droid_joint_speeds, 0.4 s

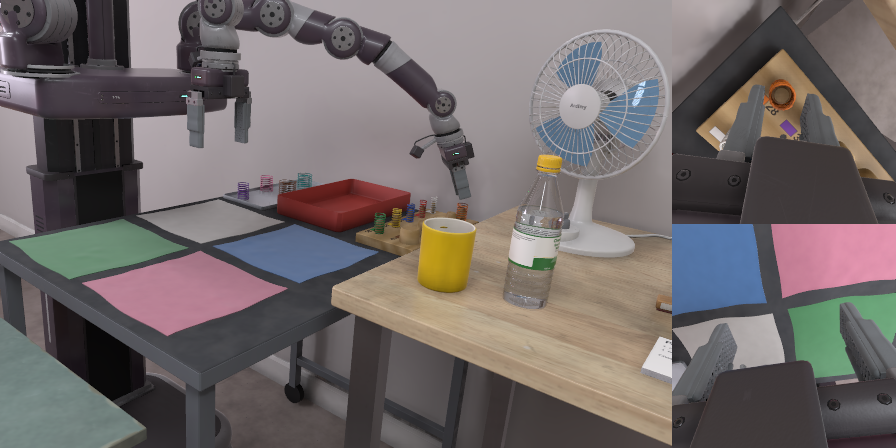R joints -31 21 17 115 0 27 31, 350 -12 245, 0 0 -100, 0 -100 0, 94. L joints 38 78 14 34 0 34 0, 560 581 98, 28 22 -93, 62 -79 0, 34. Torso joints 819. Base. Camera 1158 -701 421, -58 76 -30, 78 62 7

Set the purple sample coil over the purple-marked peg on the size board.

[0.00, 0.00, 0.00, 0.00, 0.00, 0.00, 0.00, 0.00, 0.03, -0.12, 0.10, 0.11, -0.01, -0.08, 0.02, 0.63, 0.000, 0.000, 0.000, 0.000]
